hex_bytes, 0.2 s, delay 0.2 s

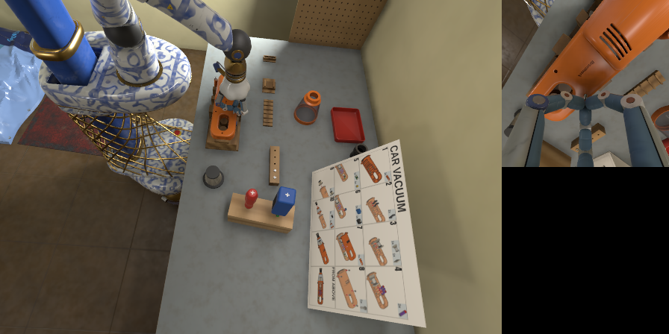R 2 703 557, 0 100 0, 98 0 17, 3, tips 0 -10 132, 8 4 132, -8 5 132. Base. Camera 1582, 8 90 44, 100 -8 0

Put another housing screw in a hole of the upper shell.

80180280C800800800FFF800800800800800800800800800800800800
